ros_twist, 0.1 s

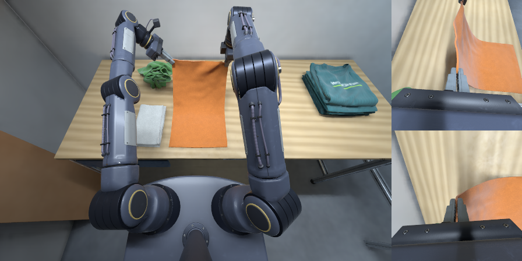R 690 -151 1024, 27 0 -96, -96 0 -27, 4. L 694 118 1032, 1 -69 -72, -100 0 -1, 3. Base. Head 0 60. Camera 41 1 1495, 49 0 -87, 0 -100 0

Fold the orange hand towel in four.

right_twist: {linear: {x: -0.062, y: -0.001, z: 0.002}, angular: {x: 0.00, y: 0.03, z: 0.00}}
right_gripper: {position: 0.000}
left_twist: {linear: {x: -0.065, y: -0.001, z: 0.010}, angular: {x: -0.09, y: 0.09, z: -0.01}}
left_gripper: {position: 0.000}
cmd_vel: {linear: {x: 0.000, y: 0.000}, angular: {z: 0.00}}
head: {pan: 0.00, tilt: 0.00}
